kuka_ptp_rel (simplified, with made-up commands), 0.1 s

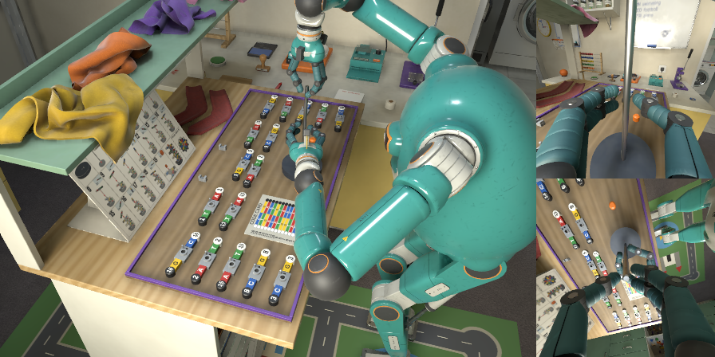R joints 129 46 -67 98 114 -102 -79, 418 -17 293, 0 0 -100, -96 28 0, 13, tips 0 -16 145, 12 15 147, -12 15 147. L joints 57 65 -55 130 -69 -2 -140, 415 -18 163, 30 -96 0, -96 -30 -1, 18, tips 0 18 145, 12 -17 147, -12 -17 146. Torso joints 416. Base. Camera 185 1049 930, 23 -72 -66, -95 -30 0

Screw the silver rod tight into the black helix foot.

R: PTP_REL {A1 0.06, A2 0.11, A3 -0.14, A4 0.38, A5 0.20, A6 0.23, A7 -12.59}
R: GRIP(13.3)
L: PTP_REL {A1 -0.17, A2 -0.08, A3 0.05, A4 -0.03, A5 -0.08, A6 0.05, A7 -0.03}
L: GRIP(18.6)
